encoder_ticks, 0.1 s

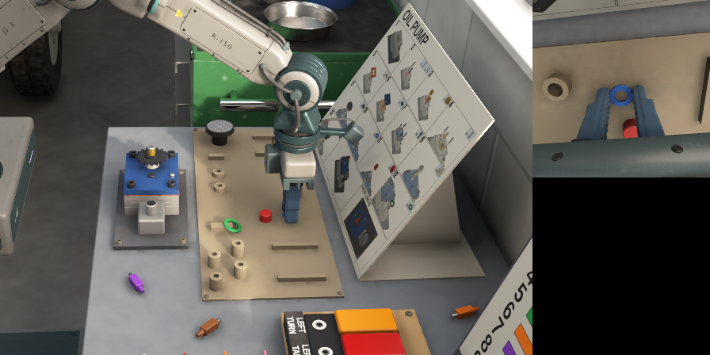R joints 26 42 7 76 -6 62 -18, 627 -222 12, 0 0 -100, 0 -100 0, 23. Torso joints 421. Base. Camera 431 -1311 766, 12 84 -53, 99 -11 5
2340,2526,2130,2912,1983,2758,1849,23,421,0,0,2048

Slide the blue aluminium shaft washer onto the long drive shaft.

2340,2519,2131,2906,1984,2770,1848,0,421,0,0,2048
